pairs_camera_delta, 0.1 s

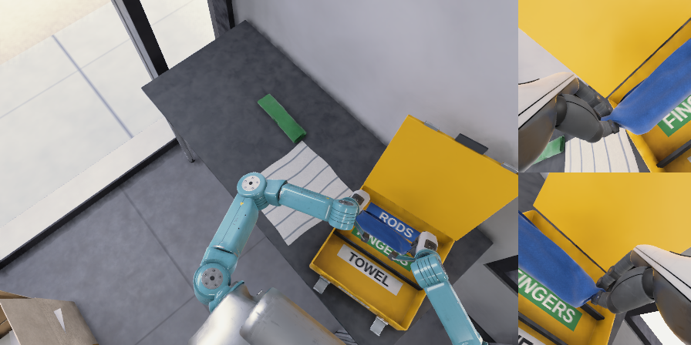R 484 238 1110, 4 39 92, 58 -76 29, 0, tips 16 39 124, 22 52 126, 4 44 123. L 312 121 1168, 4 39 92, -62 73 -28, 0, tips 17 -36 125, 21 -52 126, 2 -47 124. Base. Camera 1339, -4 -39 -92

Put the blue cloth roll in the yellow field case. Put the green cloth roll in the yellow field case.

R: position x=+0 y=-1 z=+0 thumb thumb_x=+2 thumb_y=+30 thumb_z=-14 index index_x=-3 index_y=-22 index_z=-11 middle middle_x=+1 middle_y=-6 middle_z=-4 | L: position x=+0 y=-1 z=+0 rotation rx=-0.1 ry=+0.0 rz=+0.0 thumb thumb_x=+2 thumb_y=-32 thumb_z=-15 index index_x=-2 index_y=+23 index_z=-11 middle middle_x=+2 middle_y=+8 middle_z=-5 | base forward=+1 left=-4 turn_left=+0.1
